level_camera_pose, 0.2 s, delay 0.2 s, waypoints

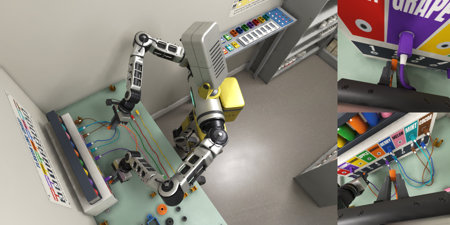R -235 1055 495, -54 75 -38, -40 17 90, 14. L -231 1214 258, -54 77 -36, -55 0 83, 14. Base. Camera 1277, 4 88 48, 100 -5 0
R441764374446575462460517590014 L442803314446577464445500583014 B500500500

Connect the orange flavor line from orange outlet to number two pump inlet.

R441764374446575462460517590000 L439803312447577465444500583000
